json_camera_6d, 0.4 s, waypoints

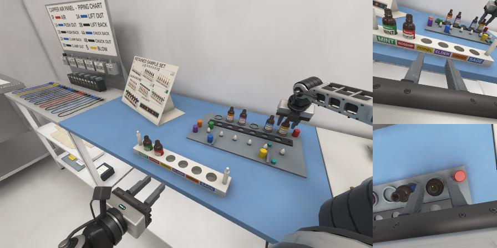R 437 0 657, 20 56 80, 88 26 -40, 43. L -92 171 428, 49 -32 81, 87 27 -41, 41. Base. Camera 423, 0 -84 -55
{"right": {"position": [0.437, 0.000, 0.657], "rotation": [0.435, -0.786, 0.439, 0.878, 0.261, -0.401], "gripper": 0.043}, "left": {"position": [-0.092, 0.171, 0.428], "rotation": [0.085, -0.906, -0.414, 0.870, 0.270, -0.412], "gripper": 0.041}, "base": [0.000, 0.000, 0.000]}

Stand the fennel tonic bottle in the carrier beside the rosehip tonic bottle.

{"right": {"position": [0.437, 0.003, 0.659], "rotation": [0.434, -0.787, 0.439, 0.879, 0.262, -0.399], "gripper": 0.043}, "left": {"position": [-0.092, 0.172, 0.428], "rotation": [0.085, -0.906, -0.414, 0.870, 0.270, -0.412], "gripper": 0.041}, "base": [0.000, 0.000, 0.000]}
